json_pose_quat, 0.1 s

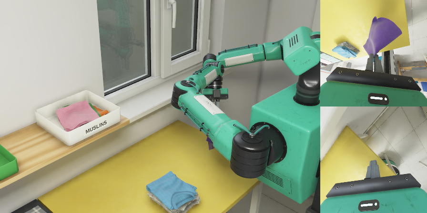R 682 -257 957, 0 1 -100, -49 -87 -1, 0. L 523 -134 993, -42 34 -84, -61 -79 -2, 4. Base. Camera -458 1077 1907, 65 -58 -49, -67 -75 0
{"right": {"position": [0.682, -0.257, 0.957], "rotation": [0.004, -0.967, 0.255, -0.001], "gripper": 0.000}, "left": {"position": [0.523, -0.134, 0.993], "rotation": [0.098, -0.910, 0.306, 0.262], "gripper": 0.004}, "base": [0.000, 0.000, 0.000]}

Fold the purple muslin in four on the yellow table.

{"right": {"position": [0.682, -0.257, 0.956]}, "left": {"position": [0.523, -0.134, 0.995], "rotation": [0.100, -0.907, 0.309, 0.267], "gripper": 0.005}}
